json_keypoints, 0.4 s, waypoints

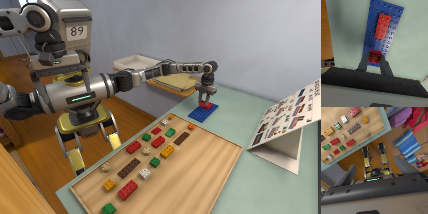R 271 -45 319, 0 0 -100, 0 -100 0, 110. L 287 599 77, 0 -1 -100, 96 27 0, 30. Base. Camera 793 -50 563, -69 47 -56, 56 83 1
{"right": {"points": [270.6, -44.9, 439.0, 270.6, 20.2, 319.0, 270.6, -109.8, 319.0]}, "left": {"points": [287.5, 600.6, 197.5, 311.7, 606.0, 77.4, 263.1, 592.6, 77.6]}, "base": [0.0, 0.0, 0.000]}

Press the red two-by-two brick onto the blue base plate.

{"left": {"points": [285.8, 622.9, 186.4, 295.6, 625.2, 66.4, 276.3, 620.0, 66.4]}, "base": [-0.2, -0.1, 0.000]}
